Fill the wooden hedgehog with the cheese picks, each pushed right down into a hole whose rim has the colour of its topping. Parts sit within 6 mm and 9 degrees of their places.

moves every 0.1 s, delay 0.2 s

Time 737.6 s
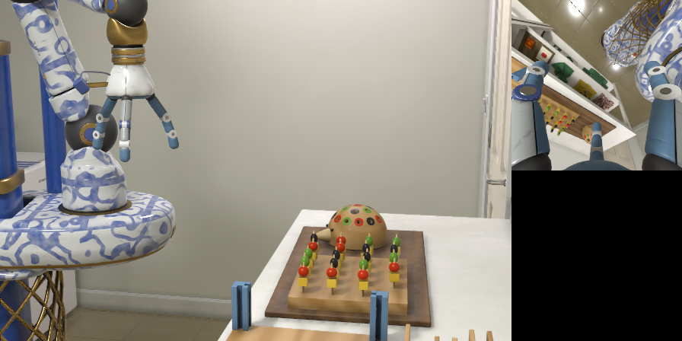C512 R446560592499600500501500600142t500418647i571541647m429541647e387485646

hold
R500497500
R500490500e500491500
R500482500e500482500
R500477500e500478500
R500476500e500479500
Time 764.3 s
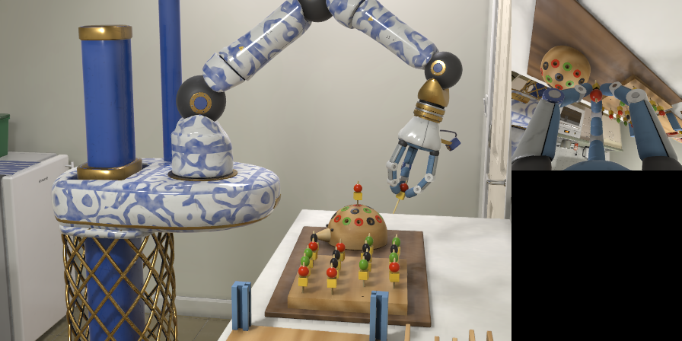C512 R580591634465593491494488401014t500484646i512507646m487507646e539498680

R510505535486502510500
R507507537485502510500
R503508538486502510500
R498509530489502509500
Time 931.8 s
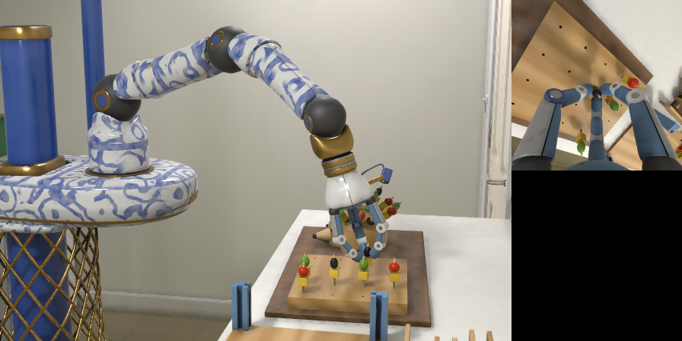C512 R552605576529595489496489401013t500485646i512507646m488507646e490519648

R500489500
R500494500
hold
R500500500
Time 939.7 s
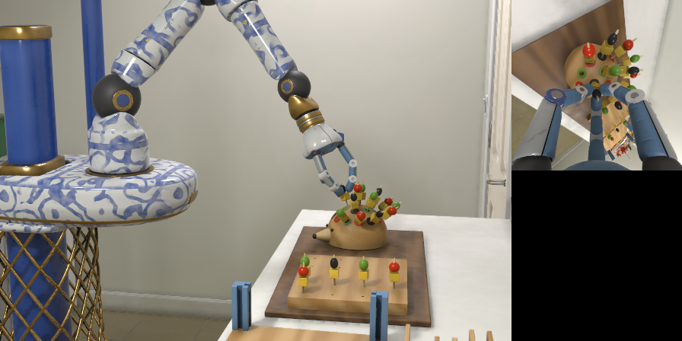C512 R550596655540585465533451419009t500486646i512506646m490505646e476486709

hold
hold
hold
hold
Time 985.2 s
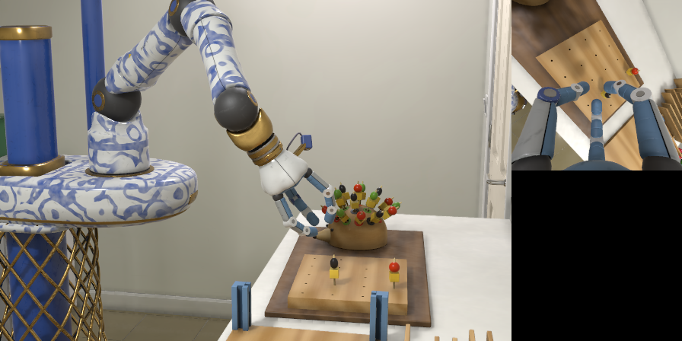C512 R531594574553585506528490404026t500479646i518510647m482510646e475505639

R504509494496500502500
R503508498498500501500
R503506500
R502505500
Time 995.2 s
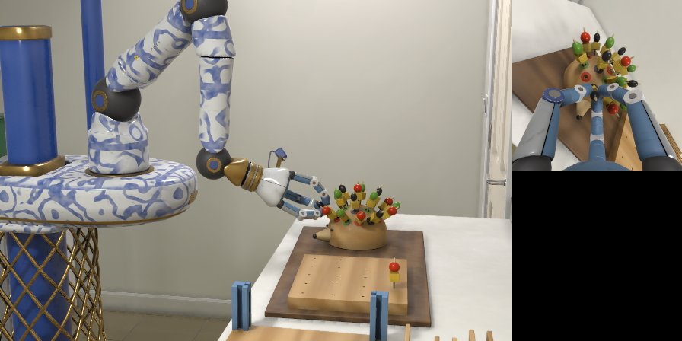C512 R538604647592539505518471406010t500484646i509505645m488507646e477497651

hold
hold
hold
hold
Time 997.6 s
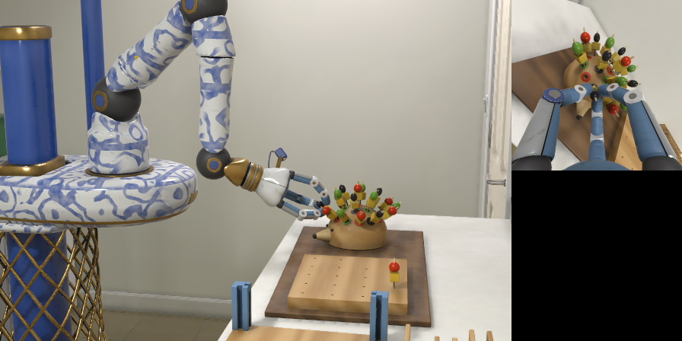C512 R538604647592539505518471406011t500484646i509505645m488507646e477497651

hold
hold
Rt500504498m504495497
Rt500502499i499500499m501498499
Rt500499500i501500500m499500500
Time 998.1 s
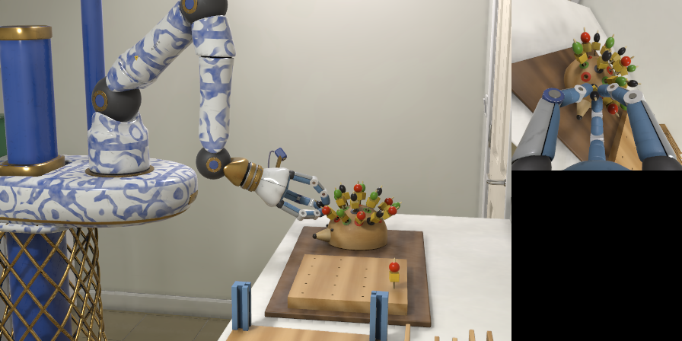C512 R538604647592539505518471406011t500484646i509505645m488507646e477497651

Rt500499500i501501500m499501500
Rt500498500i502501500m499501500
Rt500498500i503502500m498501500
Rt500496500i503502500m497501500
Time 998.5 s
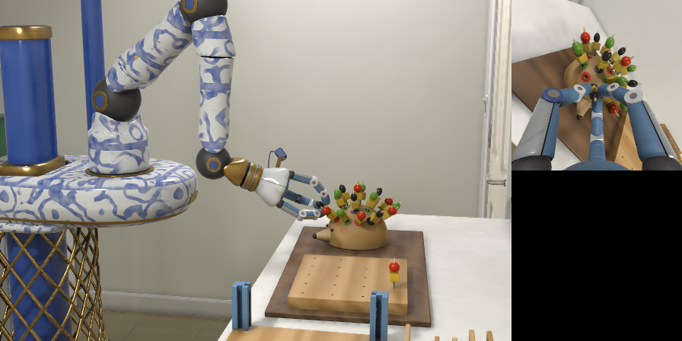C512 R538604647592539505518471406013t500483646i510505645m487509646e477497651

hold
Ri503502500m497501500
Rt500500501i505503501
hold
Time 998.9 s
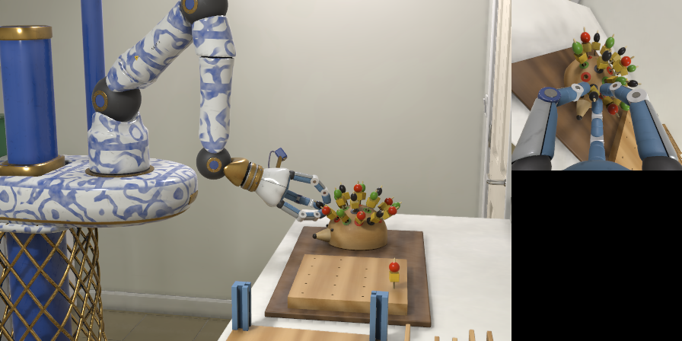C512 R539604647592539505518471406019t500479646i513507645m485509646e477497651

R495498500
R489495499
R484492497502500500500m499500501
R481491494504501500500
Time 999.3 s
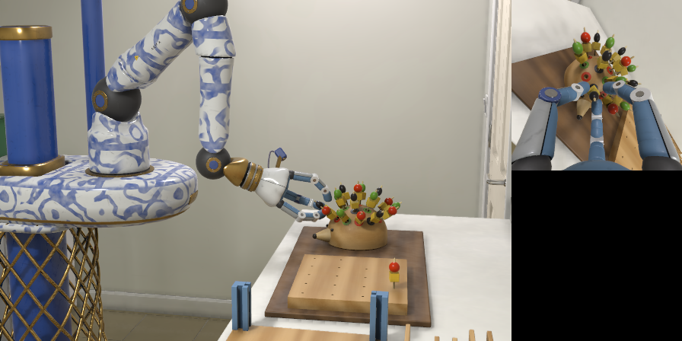C512 R538604647592539505518471406024t500479647i517510646m483510646e477497651

R480491485507503501500
R481490476509504502500
R484490465511503502500
R489490455512502503500
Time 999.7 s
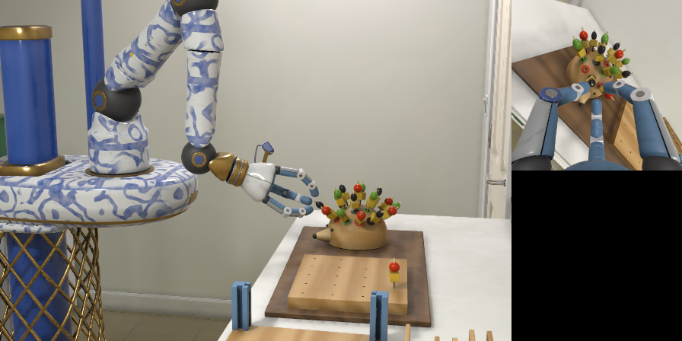C512 R529599642592540505515479403025t500479647i517510646m482510647e469492648

R495491449513500505500
R501491448512498507500
R507492447509497511500
R512493448507497515500
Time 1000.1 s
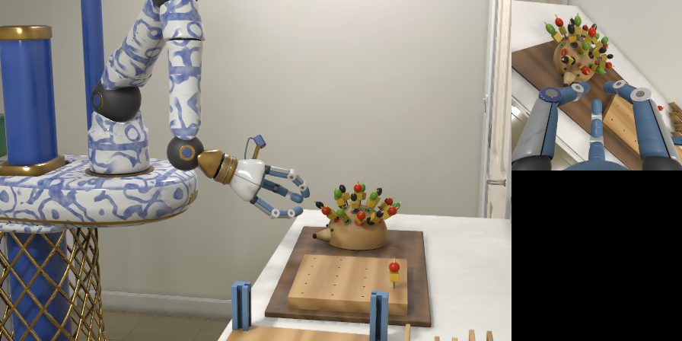C512 R525595623589543512514498401025t500479647i517510646m482510647e461491642

R516494451505499517500
R519495455503501518500
R522495459500503518500
R524496461497505518500
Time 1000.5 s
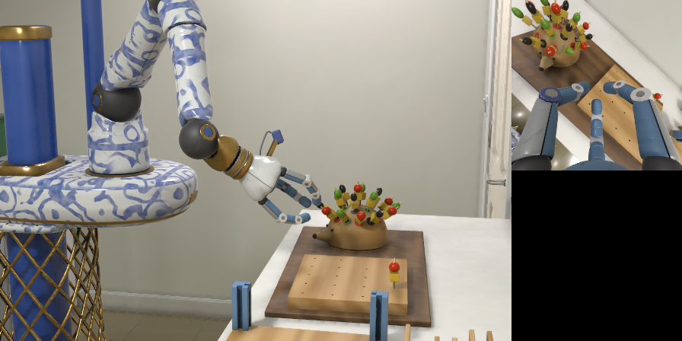C512 R528593603579558520518511402025t500479647i517510646m482510647e463493641

R526498464494507517500
R528499466492509516500
R530500468490510513500
R531503470489510511500
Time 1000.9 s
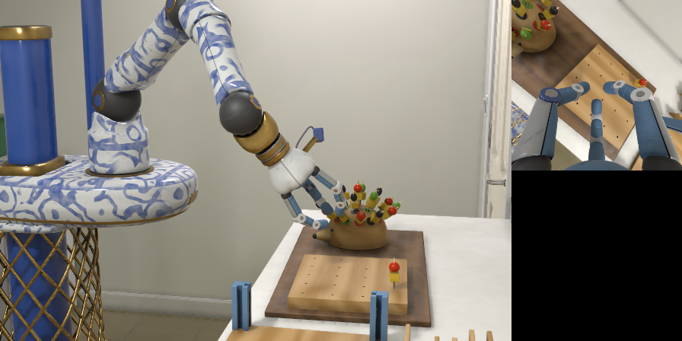C512 R539592584559580512507510401025t500479647i517510646m482510647e475503642

R533506471488511508500
R533510474487511505500
R527512481489508503500
R519513489492505502500
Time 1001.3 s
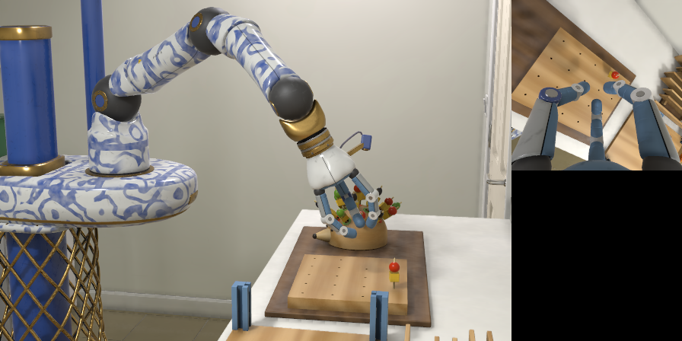C512 R552594570545589491491494401025t500479647i517510646m482510647e485516643

R511511495495503500500
R505509498
R502507499499501500500
R502505499
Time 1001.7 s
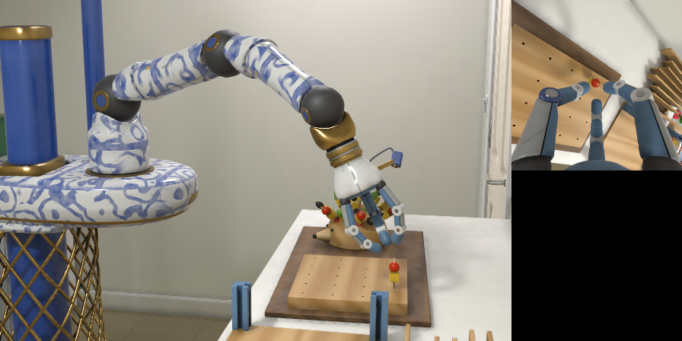C512 R558599565542589480485484402025t500479647i517510646m482510647e489522644

hold
hold
hold
R501503500t500497500i503502501m498501500
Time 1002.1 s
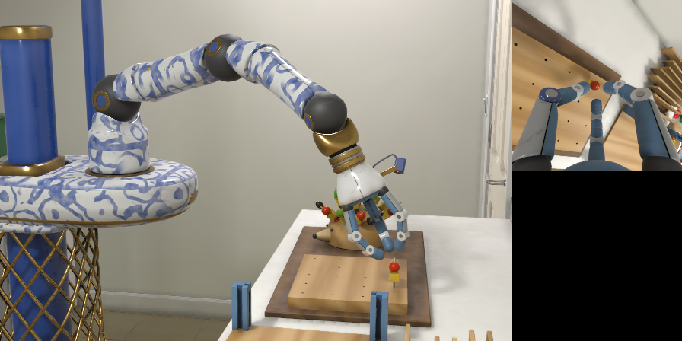C512 R559601564541588478485483403025t500479647i517510646m482510647e489524644

R503508499
R505514498
R506517497
R504516497
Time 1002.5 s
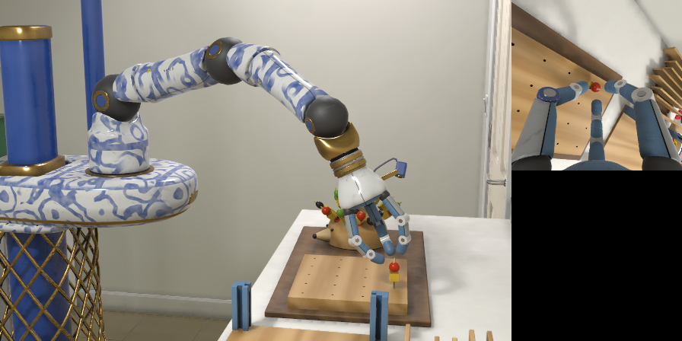C512 R560603564541588479485484403029t500477647i520511647m480511647e489526643

R503511497
R502506498
R501503499
R500501500
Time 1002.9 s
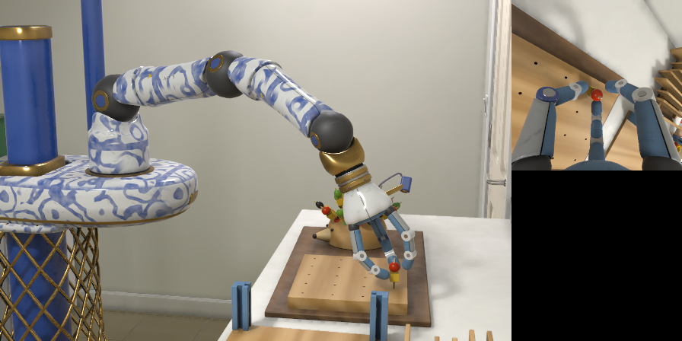C512 R562609563541589479485484403030t500476647i520512647m480511647e490532641

hold
hold
Rt500503500i497498500m504498500
Rt500506500i495497500m506497500
hold
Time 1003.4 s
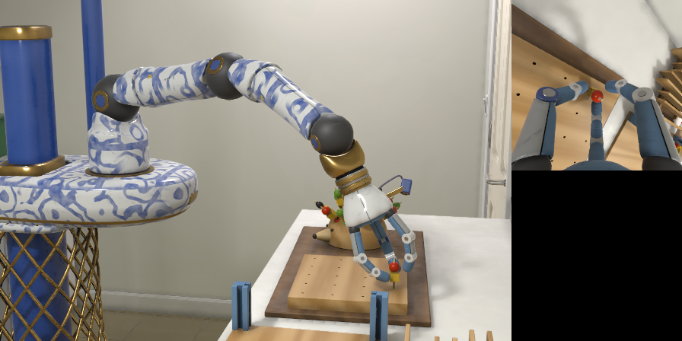C512 R562610563541588479485484403029t500477647i520511647m480511647e490533640

Rt500506500i495497500m506497500
Rt500506500i495497500m506497500
Rt500501499i495497499m502499499
Rt500503498i496497497m505497497
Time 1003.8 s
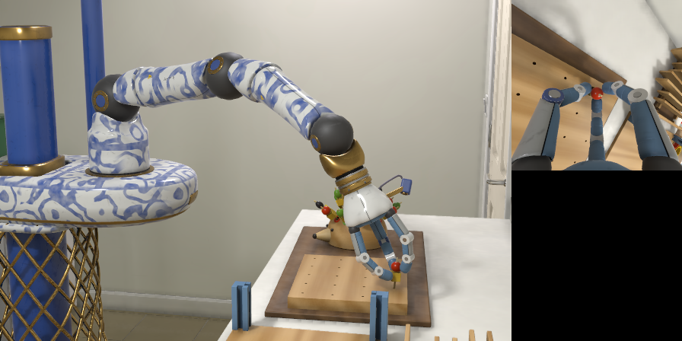C512 R562610563541588479485484403017t500483647i515509648m486508648e490533640

Rt500506497i492495495m509494495
R500499500i494497497m508495496
R500495500t500505498i495498498m506497497
R500490500
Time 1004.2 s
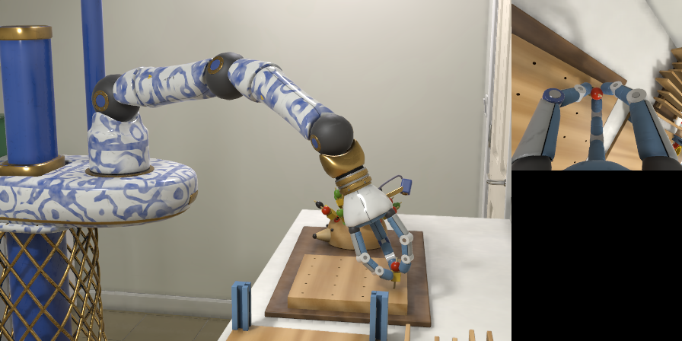C512 R562610563541588479485484403016t500484647i514508647m487508647e490533640

R500484500
R500480500m506496497
R500482500
R500488500
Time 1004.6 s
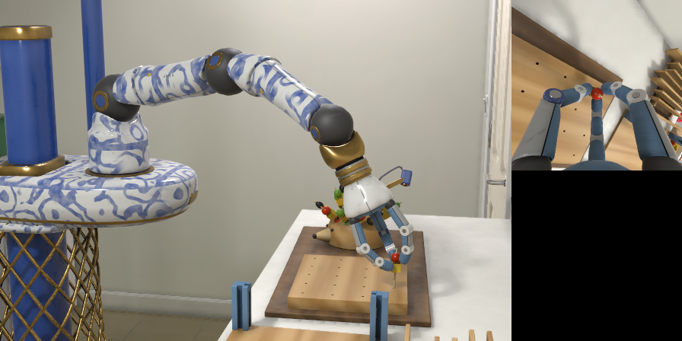C512 R562604563541588478485483403016t500484647i514508647m487508647e489530641

hold
hold
hold
R500495501
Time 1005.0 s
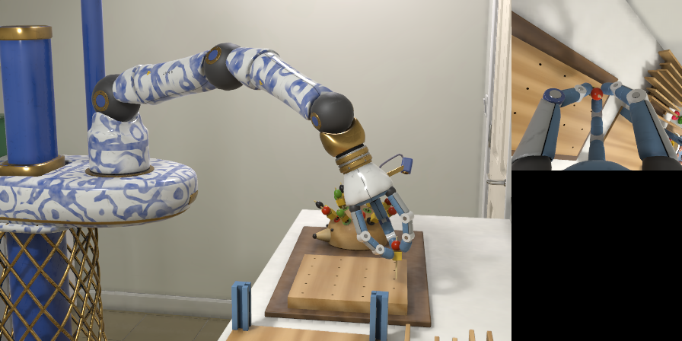C512 R562601563541588478485483403016t500484647i514508647m487508647e489529641

R499491502501501499500e502496505
R498489504502503499500e502492507
R497488507503505500500
R493486516505507500500
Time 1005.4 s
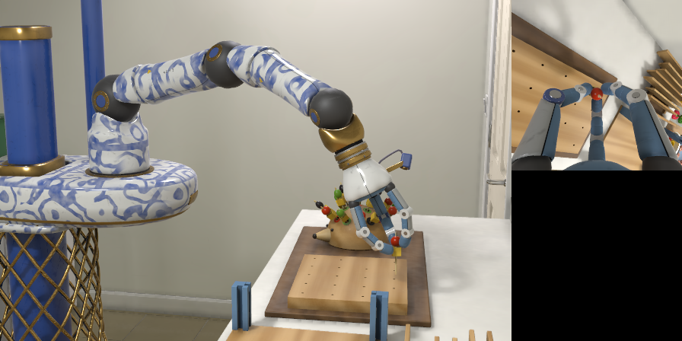C512 R562598564542588479483485403016t500484647i514508647m487508647e489528642

R490484524508510499500
R488486530510513499500
R487489531510515499500t500505498i494497497m506495496
R487491531509516498500i494496497m507495496
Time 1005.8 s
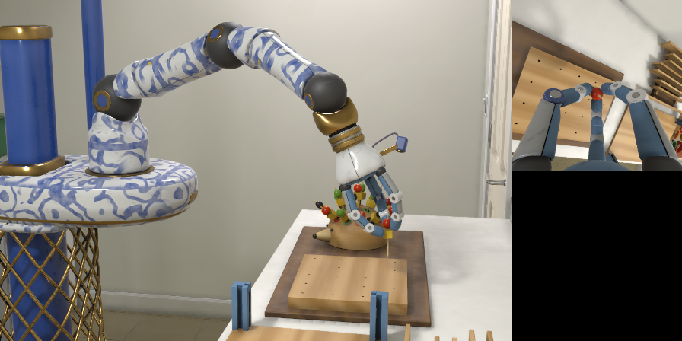C512 R559592571541589482471494405016t500484647i514508647m487508647e490518648

R487493530507516498500t500506498
R487494529506517497500
R489495528505517496500i494497497m507495496
R489496527504517496500t500506497
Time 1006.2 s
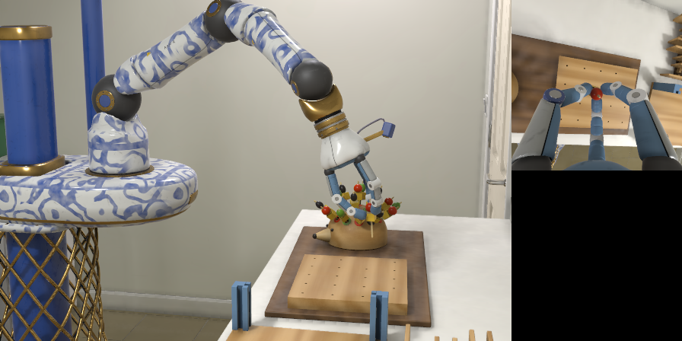C512 R553588584540590482448506415015t500484647i513507646m487508647e489505660

R489497526503517495500e494482529
R490497526502517494500
R490497526502517494500
R490498526501517494500
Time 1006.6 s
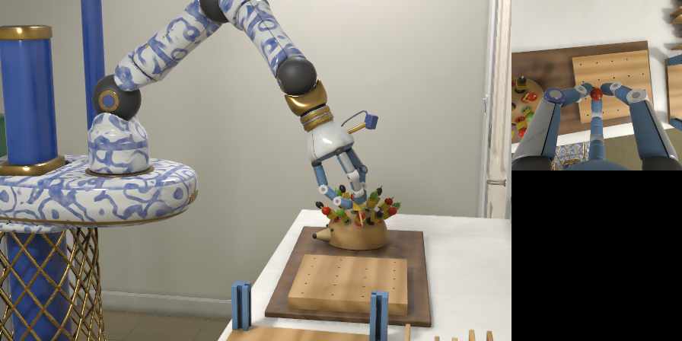C512 R549586596543587476429516431015t500484647i513508646m487508647e486495673

R490498525500517494500
R491498526500517494500
R491499526499517494500
R490499526498516494500
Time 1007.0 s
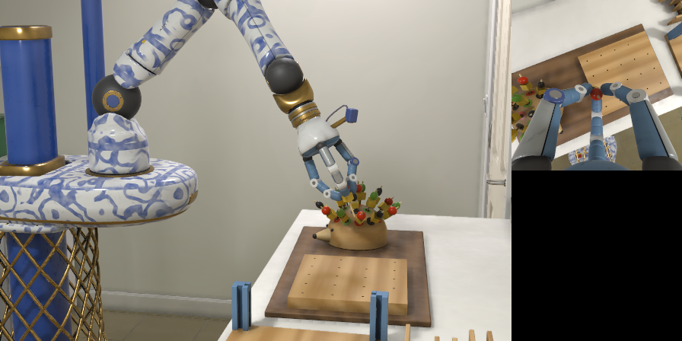C512 R545585607544583465416525452015t500484647i513508646m487508647e480488684

R490499527497516493500
R490500529496516493500
R489501531496516493500e481488506
R488501534494515493500e483489504
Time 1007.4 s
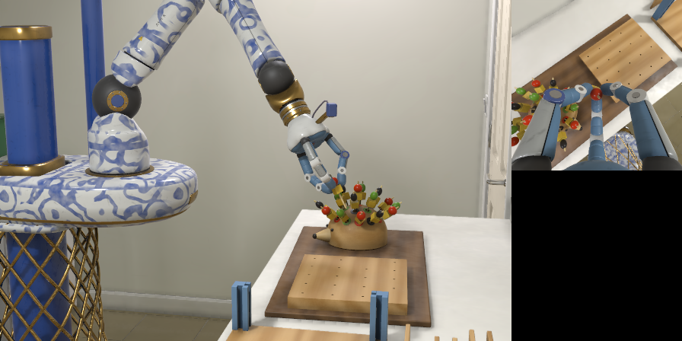C512 R540584620542576450409534476015t500484647i513508646m487508647e473481696

R486501535492514492500
R486503542491513492500
R486504546490512492500
R486506547490509492500
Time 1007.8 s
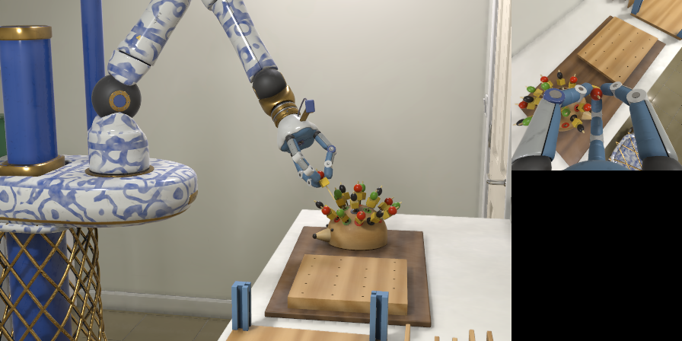C512 R535584636538564434411544491015t500484647i513508646m487508647e467478702

R488509548491505492500
R492512545493501493500i496497498m507494496
R497515539495499495500
R503518526497499497500
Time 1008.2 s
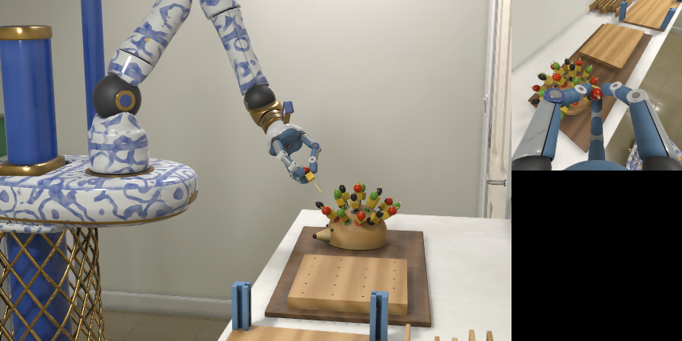C512 R530587655539552424416553493015t500484647i513508646m487508647e468482713

R508518513
R512517502500500499500
R513515497500500498500
R511512495
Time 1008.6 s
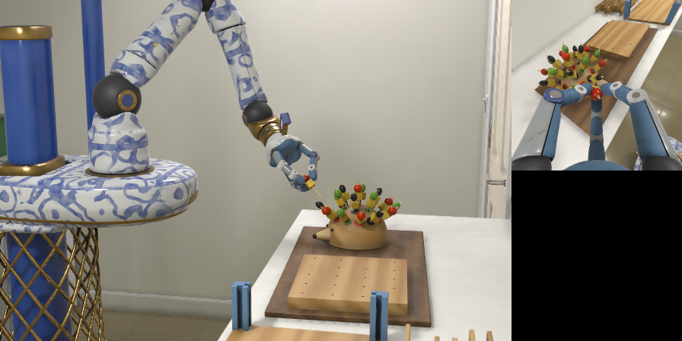C512 R533595664542546422418557490015t500484647i513507646m487507647e474491724

R508509495
R506505496
R503503498e502505503
R501501499
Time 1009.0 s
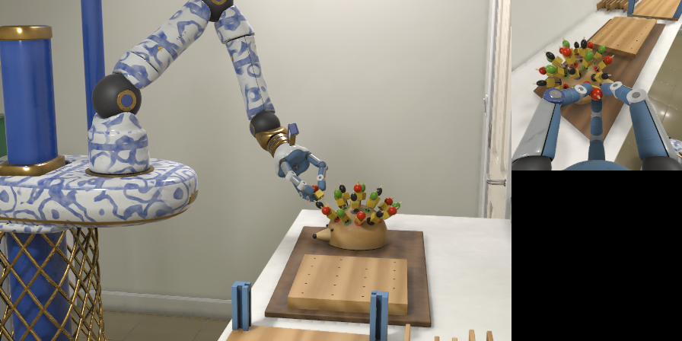C512 R536599662542546422419557490015t500484647i513507646m487507647e478495724

hold
hold
hold
R500500500
R501500498501498499500
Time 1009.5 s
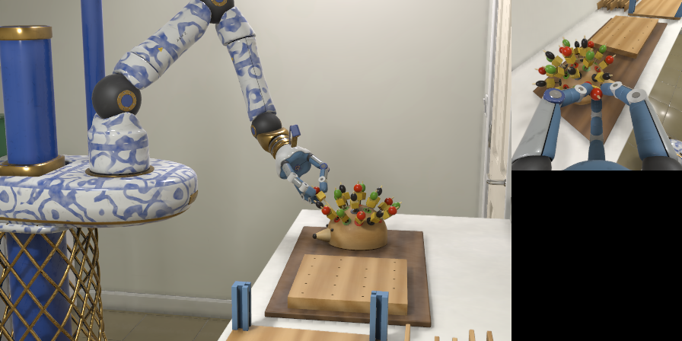C512 R537600662542546422419557490015t500484647i513507646m487507647e478496725

R502501497502497498500
R503502498502497498500
R503503498
R503503497
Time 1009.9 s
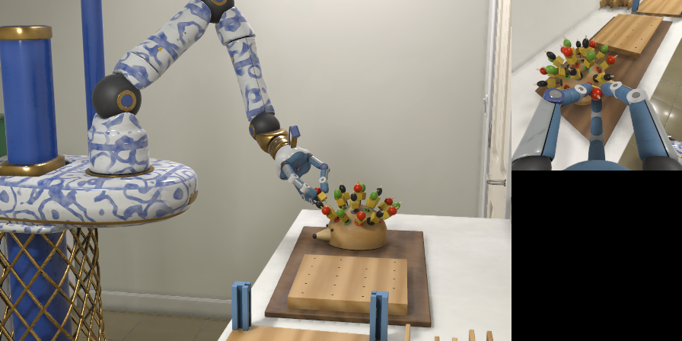C512 R538600661545546424420559489015t500484647i513507646m487507647e479496725

R503503497
R503503498
R503503498
R503503497
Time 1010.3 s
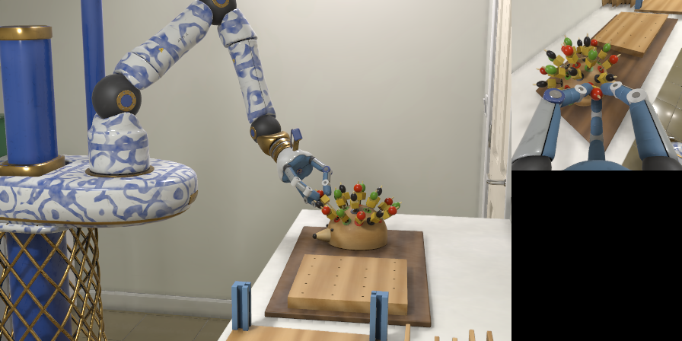C512 R539602660546547425421560488015t500484647i513507646m487507647e480498724

R504503497
R504503498
R504503498
R503503497
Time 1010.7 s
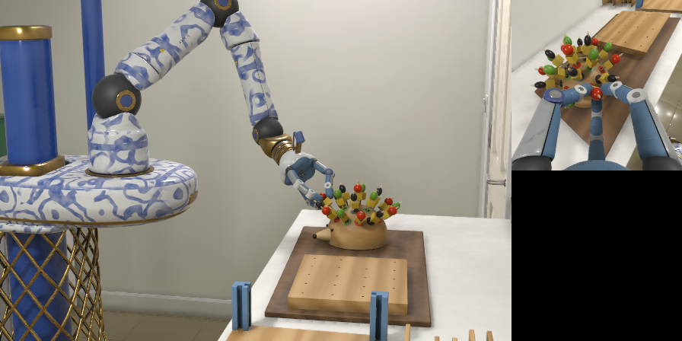C512 R541603659546547424421559488015t500484647i514507646m487507647e482499724

R503503497
R503503498
R502502498
R501501499
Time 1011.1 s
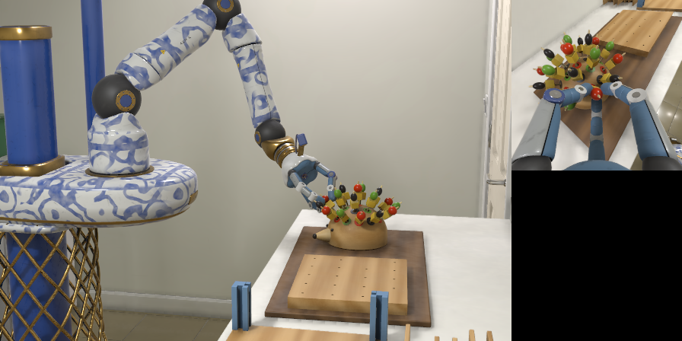C512 R542604658546546424421559488015t500484646i514507646m487507647e483501724

hold
hold
hold
hold
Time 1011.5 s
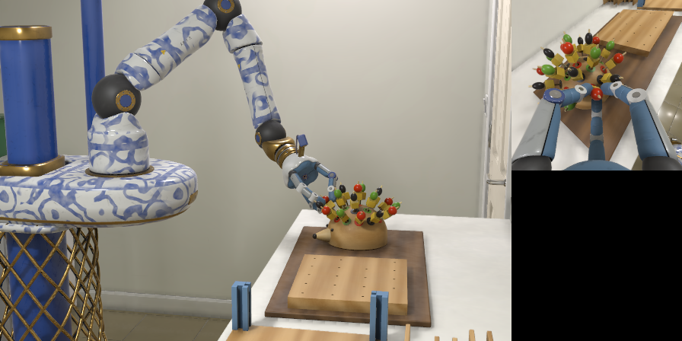C512 R542604658546546424421560488014t500484646i514507646m487507646e483501724

hold
hold
R500500500
hold
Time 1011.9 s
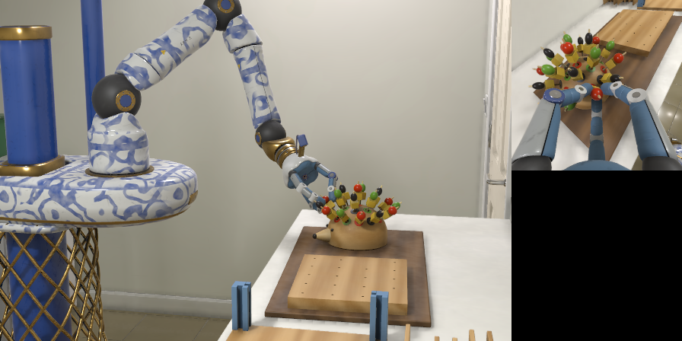C512 R542604658546546425421560488014t500484646i514507646m487507646e483501724

hold
hold
hold
Rt500504498i498499499m504497498
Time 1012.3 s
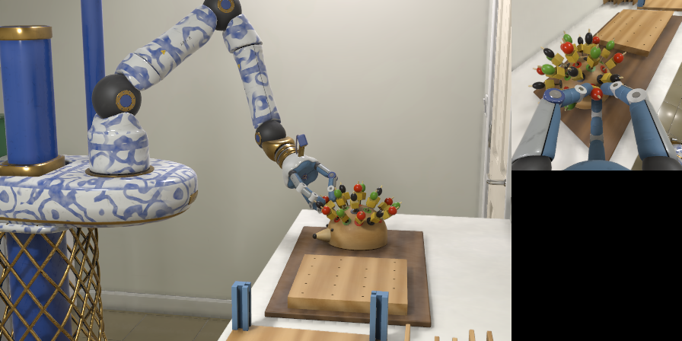C512 R542604658546546425421560488015t500484646i514507646m487507646e483501724

Rt500501500i499500500m501500500
Rt500499500i501500500m499500500
Rt500498500i501501500m498500500
Rt500498500i502501500m498501500
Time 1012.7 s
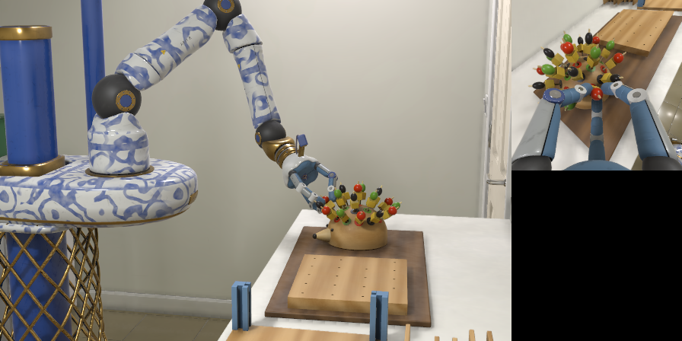C512 R542604658546546425421560488016t500483647i515508647m487508647e483501724

Rt500497500i502501500m497501500
Rt500494500i505503500m494504500
hold
hold
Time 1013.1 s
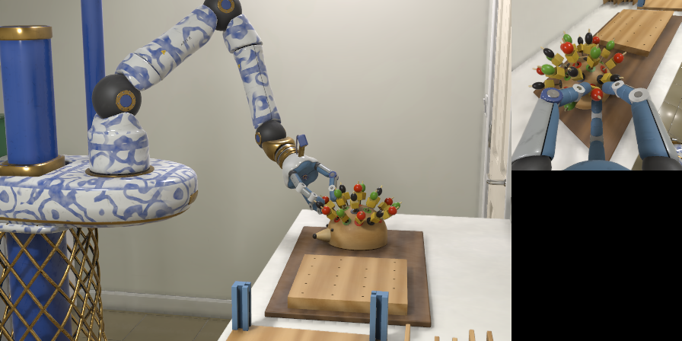C512 R542604658546547424421560488023t500480647i517509647m483510647e483501724

Rm498501500
R499498501i501501500
R496496504
R492492507
